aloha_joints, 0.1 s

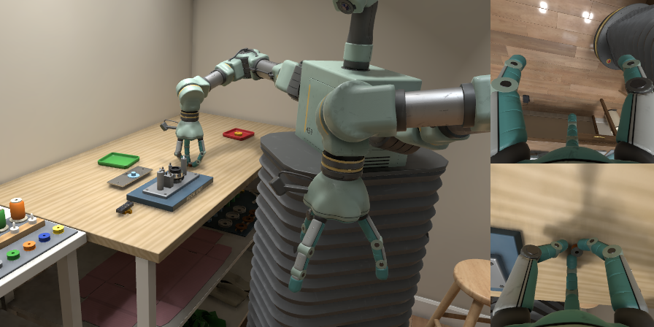R joints 107 84 -124 120 -123 89 -20, 339 -445 17, -1 0 -100, -87 -50 1, 20, tips 0 -17 147, 16 9 147, -16 9 147. L joints 15 112 -13 131 -100 93 -84, 280 428 176, 0 0 -100, 0 -100 0, 142, tips 0 82 147, 71 -41 147, -71 -41 147. Torso joints 304. Base. Camera 599 954 555, -29 -89 -35, -96 29 6
[0.254, 1.958, -0.232, 2.294, -1.742, 1.619, -1.459, 1.00, 0.000, 0.082, 0.147, 0.071, -0.041, 0.147, -0.071, -0.041, 0.147, 1.871, 1.468, -2.160, 2.088, -2.150, 1.558, -0.356, 0.14, 0.000, -0.017, 0.147, 0.016, 0.009, 0.147, -0.016, 0.009, 0.147, 0.304, 0.000, 0.000, 0.000]

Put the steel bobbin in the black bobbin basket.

[0.254, 1.958, -0.232, 2.294, -1.742, 1.619, -1.459, 1.00, 0.000, 0.082, 0.147, 0.071, -0.041, 0.147, -0.071, -0.041, 0.147, 1.870, 1.469, -2.160, 2.088, -2.150, 1.558, -0.356, 0.03, 0.000, -0.015, 0.146, 0.012, 0.007, 0.145, -0.012, 0.008, 0.145, 0.304, 0.000, 0.000, 0.000]
